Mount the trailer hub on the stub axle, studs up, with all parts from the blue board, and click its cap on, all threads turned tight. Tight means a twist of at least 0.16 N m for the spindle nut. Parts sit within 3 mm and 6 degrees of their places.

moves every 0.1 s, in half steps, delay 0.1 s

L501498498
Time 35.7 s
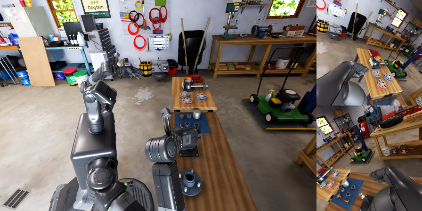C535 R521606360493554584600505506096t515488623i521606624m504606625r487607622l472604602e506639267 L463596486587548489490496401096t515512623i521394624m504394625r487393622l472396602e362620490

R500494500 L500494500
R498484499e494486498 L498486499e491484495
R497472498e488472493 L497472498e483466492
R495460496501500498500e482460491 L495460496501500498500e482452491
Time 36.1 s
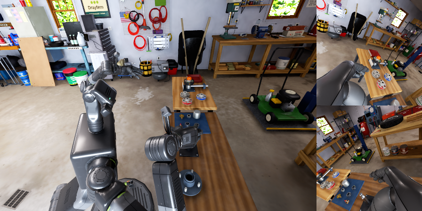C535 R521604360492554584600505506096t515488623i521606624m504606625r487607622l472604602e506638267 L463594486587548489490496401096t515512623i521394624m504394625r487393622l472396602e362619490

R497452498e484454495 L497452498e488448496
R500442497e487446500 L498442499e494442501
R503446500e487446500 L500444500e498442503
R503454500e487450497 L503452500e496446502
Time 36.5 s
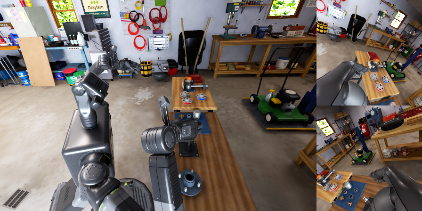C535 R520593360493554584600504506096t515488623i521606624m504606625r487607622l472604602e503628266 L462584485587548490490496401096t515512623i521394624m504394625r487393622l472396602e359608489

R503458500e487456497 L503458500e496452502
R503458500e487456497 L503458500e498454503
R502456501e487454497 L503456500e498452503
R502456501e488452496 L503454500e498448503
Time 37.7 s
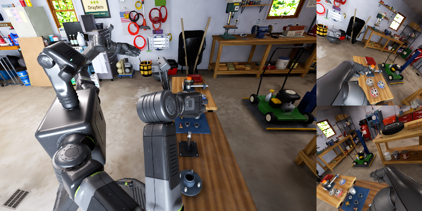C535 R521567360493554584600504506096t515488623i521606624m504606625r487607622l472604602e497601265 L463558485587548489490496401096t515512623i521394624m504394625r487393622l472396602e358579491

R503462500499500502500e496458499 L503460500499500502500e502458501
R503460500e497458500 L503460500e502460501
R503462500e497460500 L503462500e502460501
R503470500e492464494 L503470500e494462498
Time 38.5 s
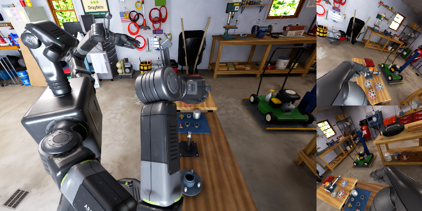C535 R521556360492554584600505506096t515488623i521606624m504606625r487607622l472604602e495586264 L463547486587548489490495401096t515512623i521394624m504394625r487393622l472396602e357564491

hold
hold
hold
B502504495
B506514482
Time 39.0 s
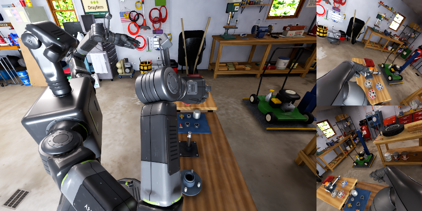C535 R521556360493554584600505506096t515488623i521606624m504606625r487607622l472604602e495587264 L463547486587548489490496401096t515512623i521394624m504394625r487393622l472396602e357565491

B512527466
B517539452
B522547443
B524551437
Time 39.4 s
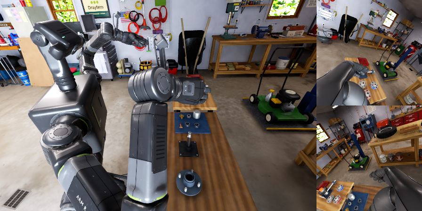C535 R521556361502554584600505495096t515488623i521606624m504606625r487607622l472604602e487586268 L478546492585548480479496402096t515512623i521394624m504394625r487393622l472396602e370565506

B525552436
B523549438
B520542447
B515532459
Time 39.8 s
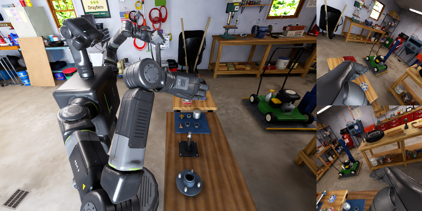C535 R523556366517554582597505476096t515488623i521606624m504606625r487607622l472604602e471587279 L505547503580548464461495408096t515512623i521394624m504394625r487393622l472396602e402565535

B510521473
B504509488
hold
hold
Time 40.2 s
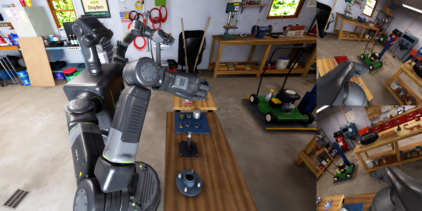C535 R525556366523554581595505470096t515488623i521606624m504606625r487607622l472604602e464587285 L516547504577548459455495411096t515512623i521394624m504394625r487393622l472396602e419564546

hold
hold
hold
R505500504
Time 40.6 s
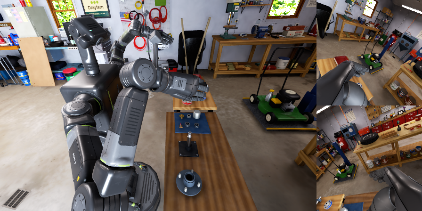C535 R523556365523554581595505470096t515488623i521606624m504606625r487607622l472604602e465587285 L514546503577548459455496411096t515512623i521394624m504394625r487393622l472396602e417565546

hold
hold
hold
Lm500501500
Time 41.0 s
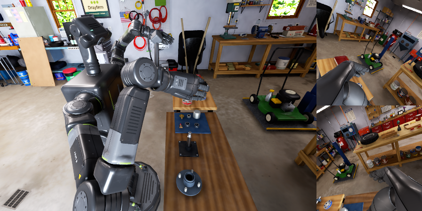C535 R524556366523554581595505470096t515488623i521606624m504606625r487607622l472604602e465587285 L514547504577548459455495411096t515512623i521394624m504394625r487393622l472396602e417565546

Li498500500m500515500r500508501l500501501
Li496500500m500547485r500538496l502520507
Li495500500m501554465r502562471l505552498
Lm502539454r503551451l507561471
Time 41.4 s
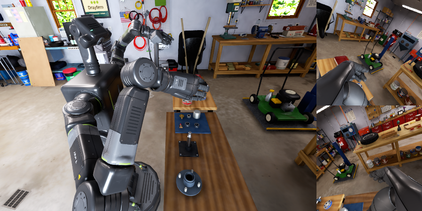C535 R524556366523554581595505470096t515488623i521606624m504606625r487607622l472604602e465587285 L514547504577548459455496411085t515512623i518395624m504430617r487422620l473410608e417565546

Li498500500m502516466r503523453l505538452
Ll502511465
Ll500499484
hold
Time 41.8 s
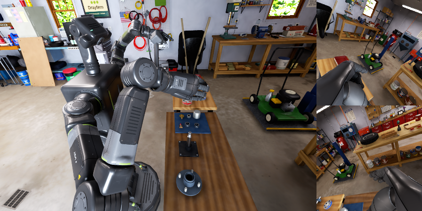C535 R524556366523554581595505470096t515488623i521606624m504606625r487607622l472604602e465587285 L514547503577548459455496411072t515512623i515395624m506457575r490459568l479461563e417565546

Lr500500499
Ri501500500r500492501l500499501 Ll500500499
Ri502500500m501500500r500462496l502480507
Rm502500500r502438471l505448498
Ri502500500m502500500r503449450l507439471
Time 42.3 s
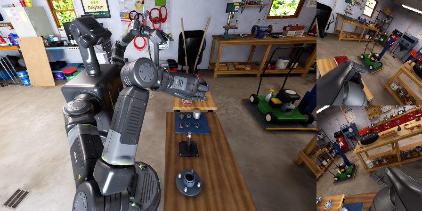C535 R524556366523554581595505470096t515488623i522605624m504606625r487591623l472598605e465587285 L514547503577548459455495411072t515512623i515394624m506457575r490460567l478461560e417565546

Rr503477453l505462452
Rl502489465
Rr500500492l500501484
hold
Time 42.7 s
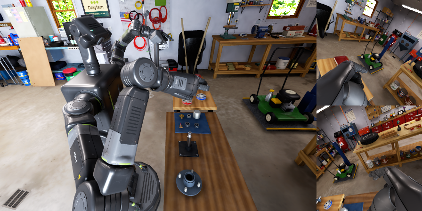C535 R524556366523554581595505470096t515488623i524605624m506606625r490540569l479538565e465587285 L514547503577548459455496411072t515512623i515394624m506457575r490460567l478461560e417565546

R501504498502502504500t500505501i500491501m500494500r500500499l500500497 L505506497t500495501i500505501
R502510494505506509500t500511501i500486501m500489500 L513516493503502500500t500489502i500510502
R501528486508514519500t500511501i500488500m500488500 L528540484507506501500t500488501i500512501
R503554474514522531500t500506500i500496500m500495500 L545566475512510501500t500488500i500513500
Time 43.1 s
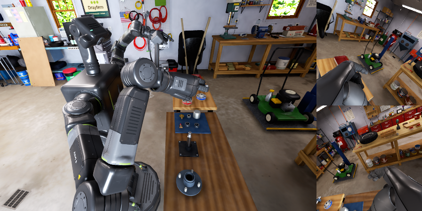C535 R524557366523554581595508469089t515494624i524596626m506600625r490540567l478539560e465587285 L515548503577548459455496411063t515507624i515400625m506457575r490460567l478461560e418565546

R504586462517526539500t500505500i500498500m500495500 L559594465513512503500t500490500i500511500
R505612448522530543500t500504500i500497500m500498500r500500499 L568614457513512503500t500490500i500505500
R506628441521528542500t500512501i499493500m500494500r500500497l501501498 L567626451512508504500t500495500i500505500
R504636437519526538500t500503500i500499500m500499500r499500500l501500500 L564634448509506505500t500497500
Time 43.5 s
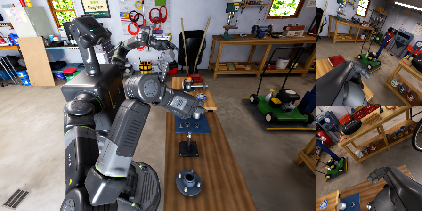C535 R524572359524550583583534456074t515502624i524590625m506592625r490540566l478539560e456591281 L526565497573553457449503414042t515492625i515414625m506457575r490460567l478461560e424567547

R504638437516524535500t500498500i500503500m500499500r500500501l500500501 L557636448508504506500t500497500i500505500m500500499r500500499l501500499
R503636438514522531500 L551634448508502506500t500487499i500513499m500500497r500500497l501500497
R504636440514522531500 L544636448508498509500t499500500i500501500m500499500r499500500l500500499
R504636440514522531500 L538638446507496511500t500503500i500495500m500500501r500500501l500500501
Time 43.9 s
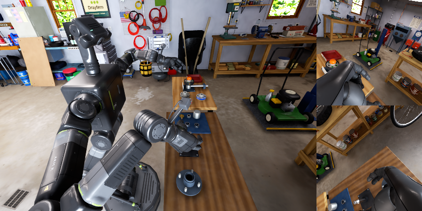C535 R525600347527546585563558449071t515504625i524590625m506590625r490540566l479539560e437592275 L537593487570558458445505417031t515486625i515422625m506457573r490460565l479461559e444582547

R504638437514522531500 L530640442507496513500
R503636438514522531500 L525638443506494515500t500502500e566604445
R502636440516524535500 L517638440508492516500e560596440
R503634441517528539500 L511638437508490519500
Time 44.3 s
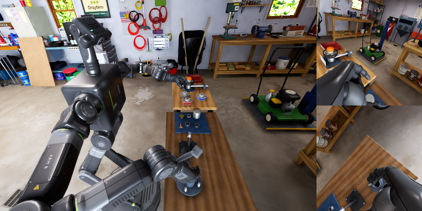C535 R526627334530543585541574448072t515503625i524590625m506590625r490540566l478539560e430591274 L544621476565566463447504415036t515488625i515418625m506457574r490460566l479461560e459604539

R502620446518530542500 L504636437508490522500
R501600457518530542500 L498636435509490525500
R501572470517526536500 L492628435509492525500e535572420
R500544484512518527500 L489616440509492525500e531560422
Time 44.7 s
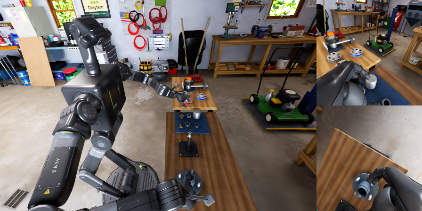C535 R527651323534542584508588453072t515503625i524590625m506590625r490540566l478539560e432599276 L545649463557577471452502412036t515488625i515418625m506457574r490460566l479461560e469623524

R501518493508510516500 L490588454508492519500e522542436
R498504499502504507500 L492560468506494515500
R499498502 L494532485
L497512495
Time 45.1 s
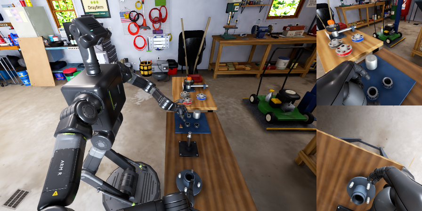C535 R527658321536541584492591459072t515503625i524590625m506590625r490540566l478539560e434603277 L543669453547585478457500410036t515488625i515418625m506457574r490460566l479461560e474633511

hold
hold
L500498503
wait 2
R500496503 L499498504
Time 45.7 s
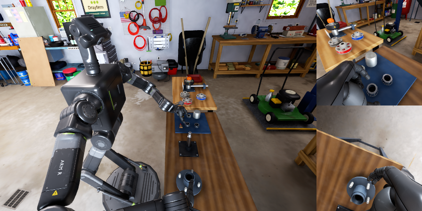C535 R527658321536541584492591459072t515503625i524590625m506590625r490540566l478539560e434603277 L542670452546586478457500410036t515488625i515418625m506457574r490460566l479461560e474633510

hold
R499496504 L499498504
hold
hold
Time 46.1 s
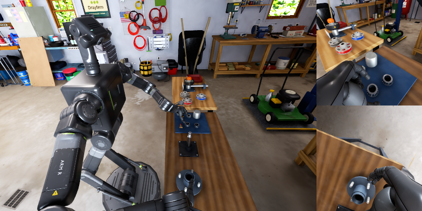C535 R527657321536541584492591459072t515503625i524590625m506590625r490540566l478539560e435603277 L542670453546586478457500410036t515488625i515418625m506457574r490460566l479461560e474633510

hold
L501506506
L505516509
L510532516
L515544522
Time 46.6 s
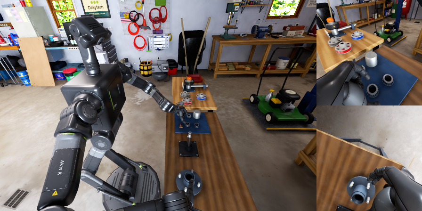C535 R527657321536541584492591459072t515503625i524590625m506590625r490540566l478539560e435603277 L543672454546586478457500410036t515488625i515418625m506457574r490460566l479461560e473633510

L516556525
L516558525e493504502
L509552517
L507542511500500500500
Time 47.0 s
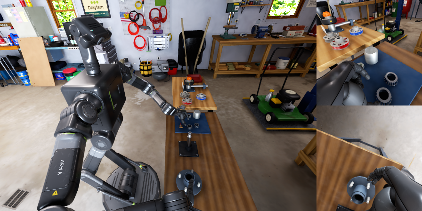C535 R527657321536541584492591459072t515503625i524590625m506590625r490540566l478539560e435603277 L546683458546586478457500410036t515488625i515418625m506457574r490460566l479461560e471635511

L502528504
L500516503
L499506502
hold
